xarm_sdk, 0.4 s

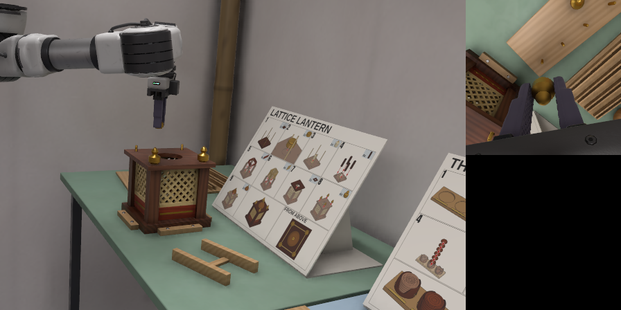R 640 64 195, 0 1 -100, 54 84 1, 25. Base. Camera 160 -1197 420, 48 85 -22, 88 -47 9
arm.set_servo_cartesian([639.6, 64.2, 195.0, 179.7, -0.1, 147.0])
arm.set_gripper_position(193)
base.move(0.0, 0.0, 0.0)

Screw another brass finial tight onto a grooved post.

arm.set_servo_cartesian([646.4, -28.7, 238.1, 179.9, -0.1, 184.2])
arm.set_gripper_position(147)
base.move(-0.1, 0.0, 0.0)
